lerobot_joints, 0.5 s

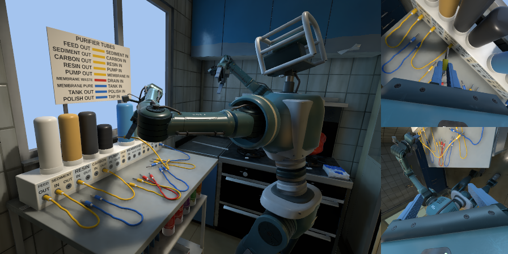R joints 104 25 -58 64 -48 107 -145, 451 -70 437, -32 65 -69, 35 -60 -72, 110. L joints 94 76 -81 108 65 -101 83, 458 465 212, 28 41 -87, 83 -56 0, 12. Torso joints 459. Base. Camera -293 778 431, 74 -64 -22, -65 -76 4
{"right_j1.pos": 103.7, "right_j2.pos": 24.7, "right_j3.pos": -58.1, "right_j4.pos": 63.8, "right_j5.pos": -48.1, "right_j6.pos": 107.1, "right_j7.pos": -144.6, "right_grip.pos": 100, "left_j1.pos": 94.5, "left_j2.pos": 75.6, "left_j3.pos": -80.5, "left_j4.pos": 108.4, "left_j5.pos": 65.1, "left_j6.pos": -100.8, "left_j7.pos": 83.1, "left_grip.pos": 11, "t1.pos": 459.1, "forward.pos": 0.0, "left.pos": 0.0, "turn_left.pos": 0.0}

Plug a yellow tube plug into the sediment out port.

{"right_j1.pos": 103.7, "right_j2.pos": 24.7, "right_j3.pos": -58.1, "right_j4.pos": 63.7, "right_j5.pos": -48.1, "right_j6.pos": 107.1, "right_j7.pos": -144.6, "right_grip.pos": 100, "left_j1.pos": 84.5, "left_j2.pos": 90.0, "left_j3.pos": -83.5, "left_j4.pos": 99.8, "left_j5.pos": 61.1, "left_j6.pos": -82.7, "left_j7.pos": 74.3, "left_grip.pos": 0, "t1.pos": 459.1, "forward.pos": 0.0, "left.pos": 0.0, "turn_left.pos": 0.0}
